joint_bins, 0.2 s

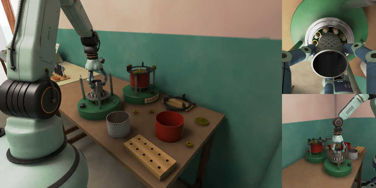R joints -22 12 113 -5 46 137, 382 156 171, 0 0 -100, -38 -93 0, 58, tips 0 -35 146, 33 19 146, -33 19 147. Torso joints 239. Base. Camera -246 -485 506, 79 44 -43, 48 -88 -2

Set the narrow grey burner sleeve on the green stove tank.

128 125 127 128 132 128 121 128 122 128 133 131 128 124 131 128 128 128 128 128
